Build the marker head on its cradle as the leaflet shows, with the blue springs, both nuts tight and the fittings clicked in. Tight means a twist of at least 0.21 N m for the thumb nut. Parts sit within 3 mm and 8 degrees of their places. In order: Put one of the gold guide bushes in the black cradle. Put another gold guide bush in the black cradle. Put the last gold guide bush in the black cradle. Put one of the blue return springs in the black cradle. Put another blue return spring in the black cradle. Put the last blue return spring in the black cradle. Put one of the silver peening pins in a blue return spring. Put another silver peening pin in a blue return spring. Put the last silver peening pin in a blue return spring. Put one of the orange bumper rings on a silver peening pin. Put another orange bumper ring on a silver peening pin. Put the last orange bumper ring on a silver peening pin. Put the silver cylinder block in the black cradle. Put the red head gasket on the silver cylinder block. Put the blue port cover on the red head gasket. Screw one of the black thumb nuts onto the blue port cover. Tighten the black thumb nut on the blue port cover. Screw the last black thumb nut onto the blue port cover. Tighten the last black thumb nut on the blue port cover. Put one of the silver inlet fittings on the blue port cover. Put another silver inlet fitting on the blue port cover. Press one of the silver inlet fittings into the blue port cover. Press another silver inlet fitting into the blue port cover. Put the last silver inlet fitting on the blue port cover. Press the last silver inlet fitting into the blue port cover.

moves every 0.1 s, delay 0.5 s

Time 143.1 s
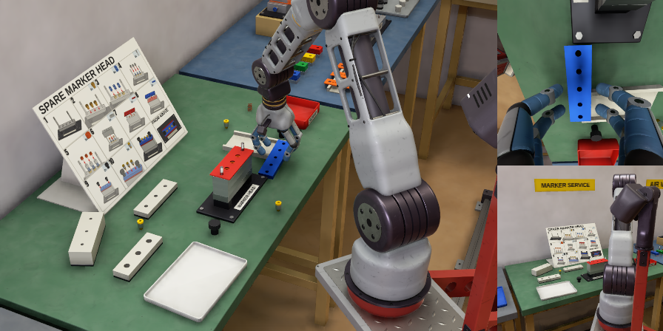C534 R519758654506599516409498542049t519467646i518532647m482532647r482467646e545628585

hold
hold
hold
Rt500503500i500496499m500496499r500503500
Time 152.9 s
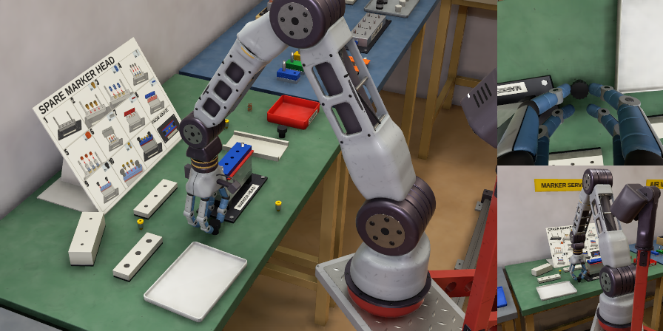C534 R477761585500600500445500416023t519480646i518519647m482515645r482486645e527623557

R500456501500499500500
R501453505500495500500
R502456510500488500500
R503466515500475500500t500513495i500480492m500495498r500506498
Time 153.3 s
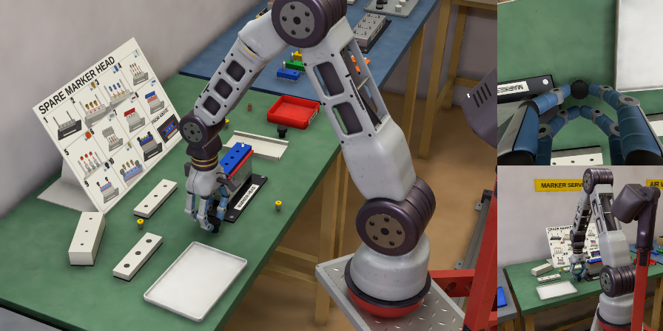C534 R477757585500600500445500416022t519481646i518518646m482506642r482494642e529621556

R504476518500463500500r500505498
R504483521500457499500i500481493
R505484523500456500500
R505485524499456500500m500495498
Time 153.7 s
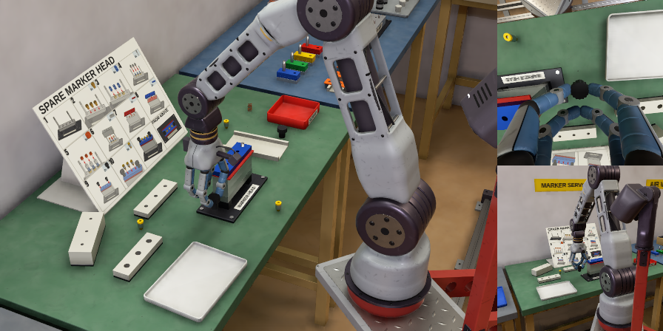C534 R477739587500600500452500412022t519481647i518519647m482506642r482494642e541616550

R505487522499458500500
R503494516500468500500
R502500510501480500500
R501502506501490500500
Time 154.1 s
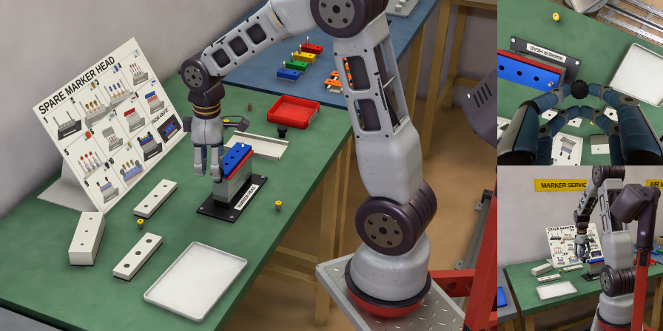C534 R479730595500600500507500400022t519481647i518519647m482506642r482494642e544615551

R501501504500496500500t500512496i500482493m500496498r500504498
hold
R500501500
hold
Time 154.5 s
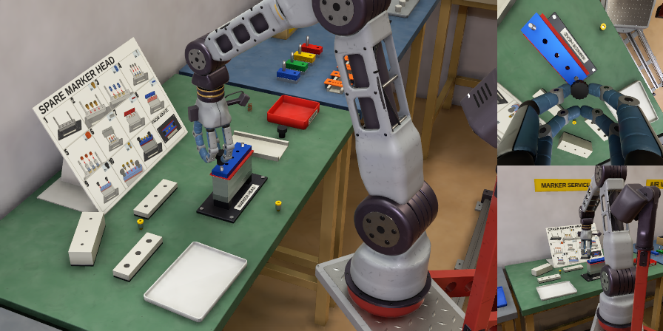C534 R481727602500600500551500414022t519481647i518519647m482506642r482494642e545615553

hold
R500504500500499500500
R500508499
R500508499i500483494
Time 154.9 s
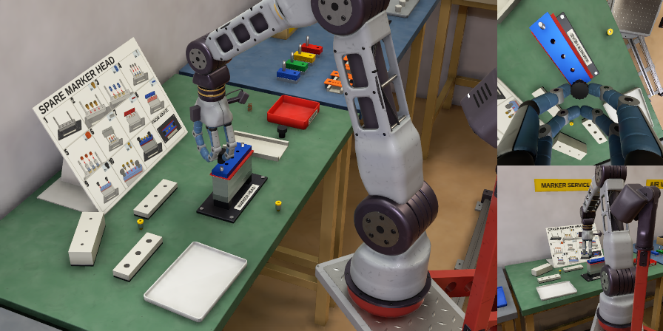C534 R481727603500600500554500416022t519481647i518519647m482506642r482493642e545616553

R500505500
R500504500
R500503500
R500503500
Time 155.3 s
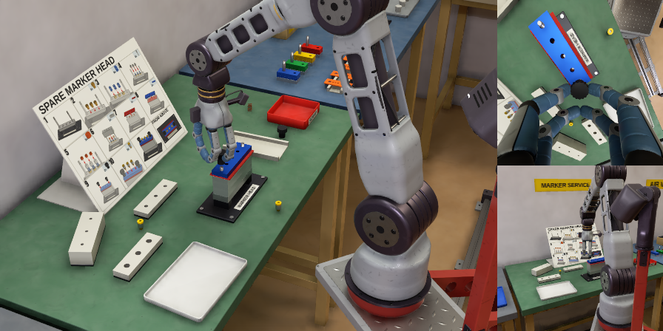C534 R481729603500600500555500416022t519481647i518519647m482506642r482493642e544616554

hold
R500501500
Rt500511496m500497499r500503499
hold
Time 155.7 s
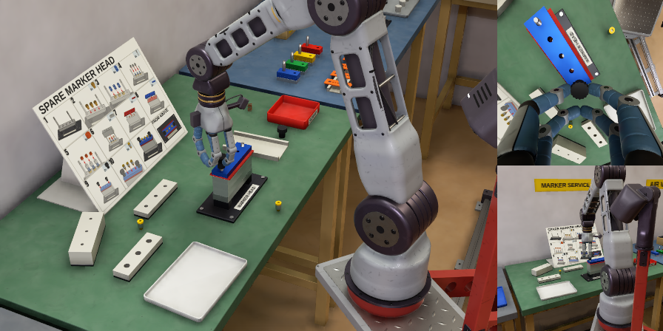C534 R481731603500600500555500416022t519481647i518519647m482506642r482493642e543616554

hold
R498501504500524500500t500510496i500484494m500498499r500502499
R497501508501549500500
R498501510501561499500
R500500510501562500500i500483494m500497499r500503499
R502500510500562500500t500511496i500481493m500496498r500504498
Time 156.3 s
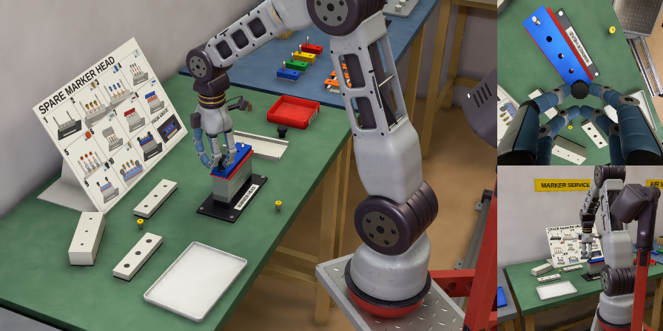C534 R481731603500600500555500416022t519481647i518519647m482506643r482493643e543616554

R504500509501562500500m500495498r500505498
R505501508501561500500
R507500506501561500500
R508500505501562500500
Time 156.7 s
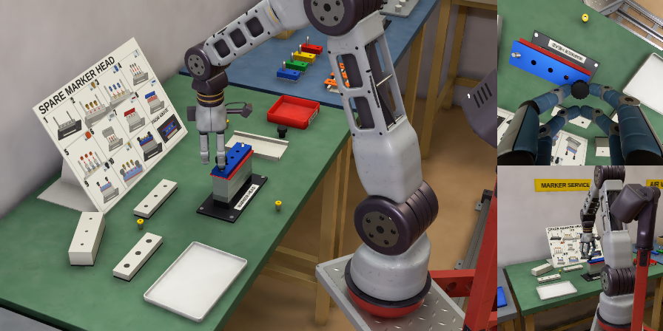C534 R480731606500600500481500402022t519481646i518519647m482506643r482493643e542617556

R509500503501562500500
R509500501501562500500
R509501499500562500500
R508500497500561500500
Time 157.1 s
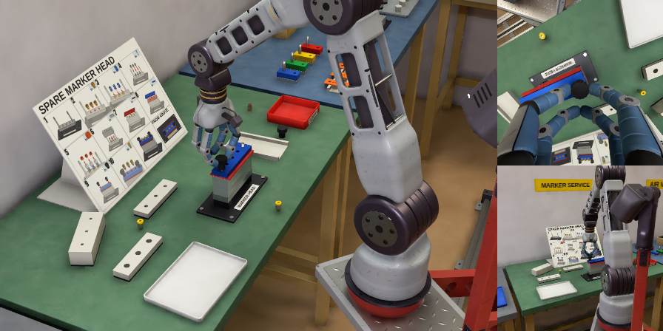C534 R483731609500600500412500452022t519481646i518519647m482506643r482493643e542617557

R507500495501561500500
R506500493501562499500
R504501492501562500500
R502501491501562500500t500514495
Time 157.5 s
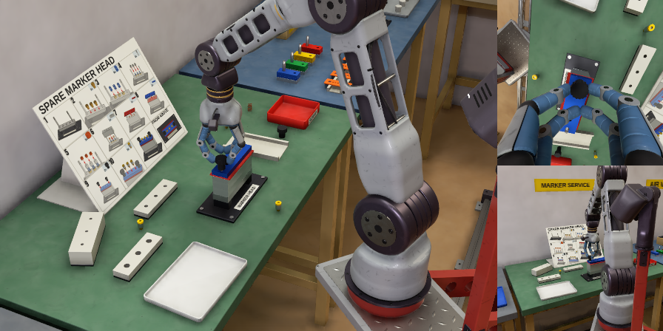C534 R486731610500600500407500538022t519480647i518518646m482506643r482493643e544616557

R500500490501562500500
R498501491500562500500m500495497
R496501491500562500500r500505498
R494501493500562500500m500495498
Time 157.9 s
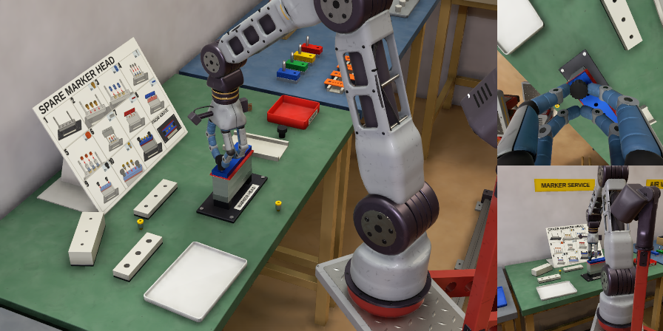C534 R489731607500600500470500595022t518479647i518517646m482506643r482493643e547615555

R492501494501562500500
R491501496501562499500
R490501497501562499500
R490501500500562500500
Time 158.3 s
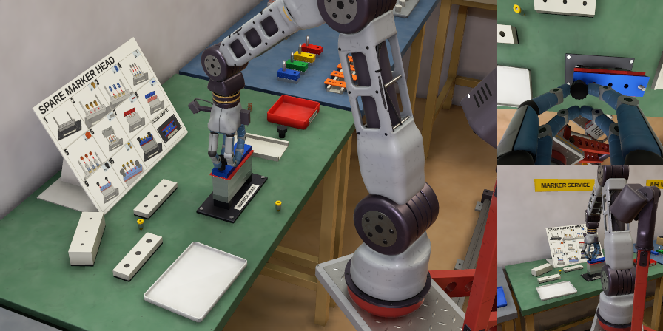C534 R488731603500600500554500584022t518480647i518518647m482506642r482493643e547615553

R490500502501557500500
R494500502500537500500t500512496m500496498r500504498
R497501501500515500500
Rt500510496i500482493
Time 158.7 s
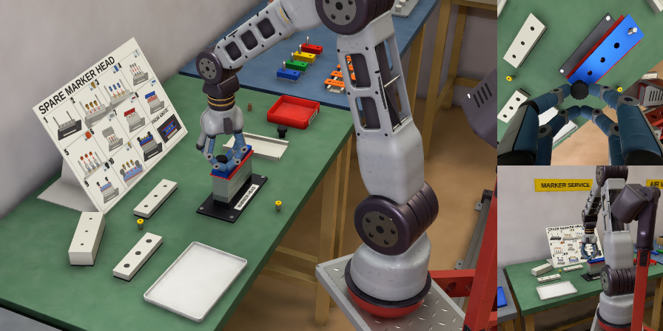C534 R485732601501600500599499511022t518481646i518518647m482506643r482493643e546615553

Rm500497499r500503499
R500500500500500500500t500510497i500483494
hold
hold
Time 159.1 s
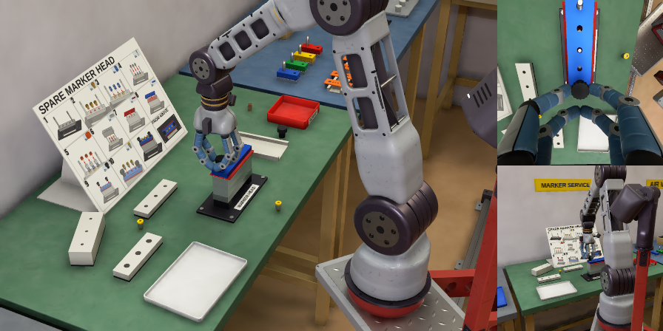C534 R483732602500600500590500457022t518481646i518519647m482506643r482493643e544616553

hold
R500501500500498500500t500509497i500485495m500498499r500503499
R501501500500492501500t500504499i500494498m500499499r500501499
R504501500500472501500t500499500i500500501m500501500r500499500
R507501499500451500500i500501500
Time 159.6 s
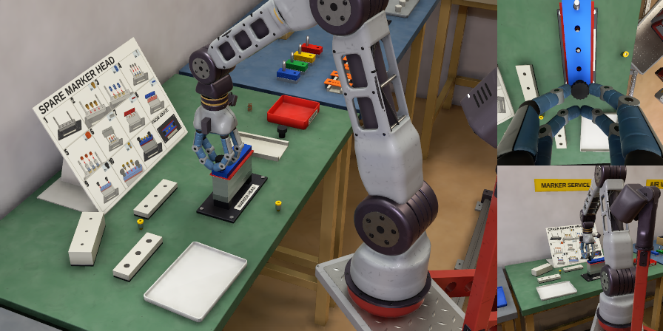C534 R483732602500600500590500456022t518481647i518519647m482506643r482493643e544616553

R509501500500439500500t500499500m500501500r500499500
R509500502499437500500t500499500i500500499m500501500r500499500
R509499504499437500500t500498499i500502499m500502500r500497500
R507500506499437500500t500495499i500504499m500508501r500492501
R506500507500437500500t500496500i500503500m500512503r500489503
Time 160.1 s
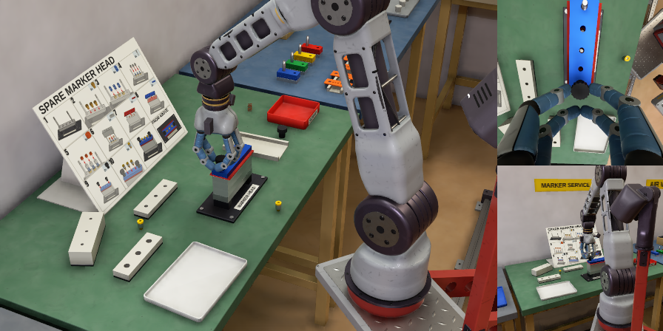C534 R484732601500600500598500481025t518480647i518521648m482507643r482492643e545615553

R504501508500438500500t500498500i500501500m500512503r500489503
R503500509500438500500t500501500m500508502
R500500510499437500500m500505501r500495501
R498499509499437500500
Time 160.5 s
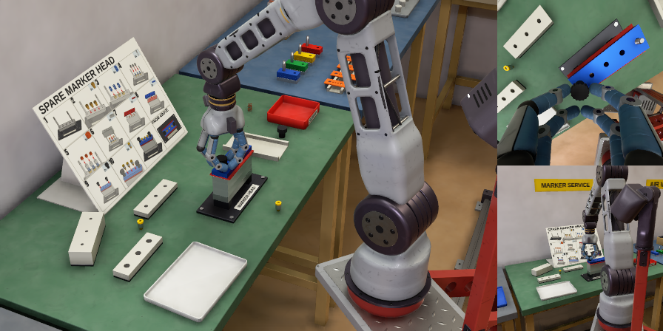C534 R487732602500600500576500565028t518478646i518522647m482509643r482490643e547615553

R496500509500437500500
R494500507500437500500
R492500506499438500500
R491500504499438500500
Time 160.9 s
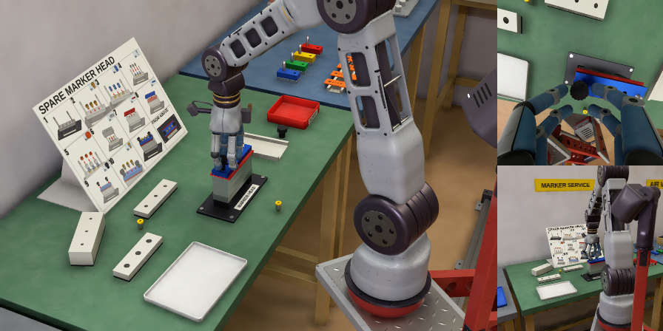C534 R489732606500600500497500600033t518475646i518524647m482521646r482479646e547615554

R491500503500437500500
R491500500500437501500
R491500498499437501500
R491500496500438500500
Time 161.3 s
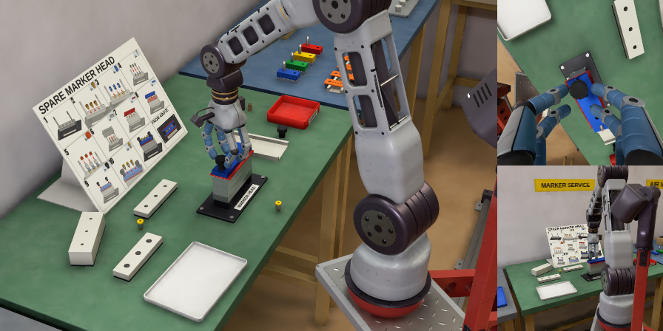C534 R487732609500600500420500560032t518476646i518524647m482523646r482477646e545616556

R492500494500438500500
R494500493500437500500
R496500492499437500500
R498500491500437500500
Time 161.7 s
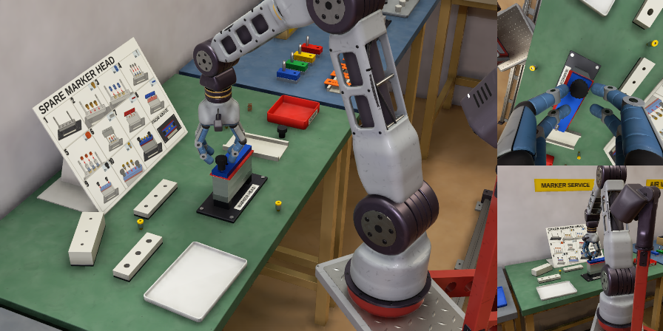C534 R483732610500600500403500475032t518476646i518524647m482523646r482477646e543617557

R500500490500438500500
R502500491500438500500
R503500492499441500500
R503500495499462500500
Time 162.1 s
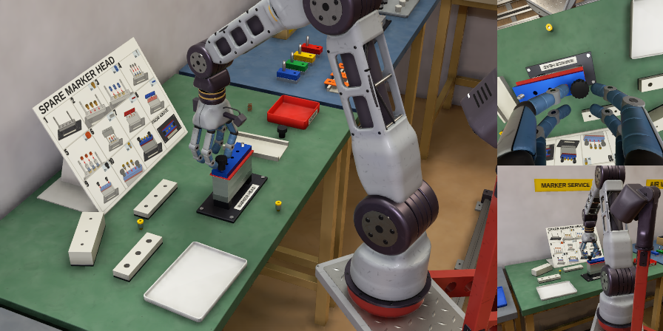C534 R480732608500600500459500409032t518476646i518524647m482523646r482477646e541617557

R501500498500485500500
hold
R500500500
hold
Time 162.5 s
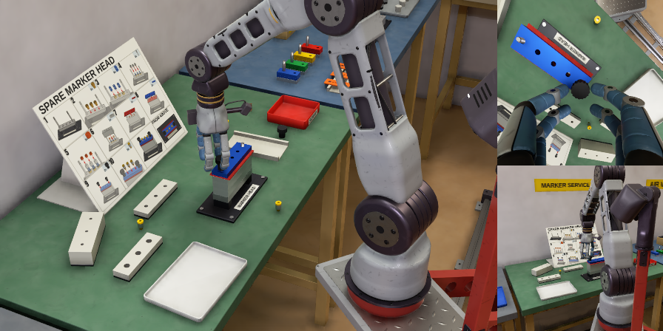C534 R481732604500600501545501411032t518476646i518524647m482523646r482477646e543616555

hold
R500500500499502500500t500503500i500497500m500497500r500503500
R500500500499504500500t500504500i500495500m500496500r500504500
R500500500500507500500t500504500m500496500r500504500
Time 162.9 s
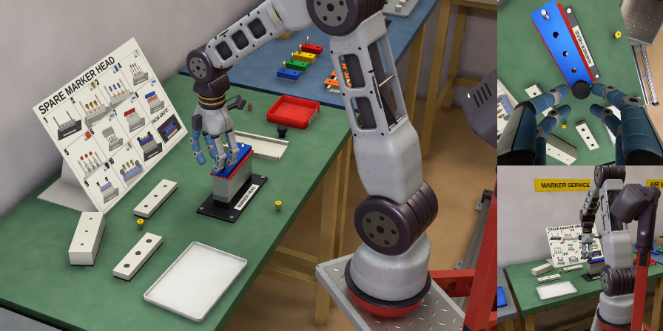C534 R481732603500600501564500423032t518476646i518524647m482523646r482477646e543616554

R499500501500514500500t501500500i500499500m500499500r500501500
R498500504500532500500t500504498i500492497m500493497r500507497
R497500508500550500500t500512495i500482493m500484493r500517493
R498500509500559499500t500517493i500475489m500477490r500523490
R500500510500561499500m500483493
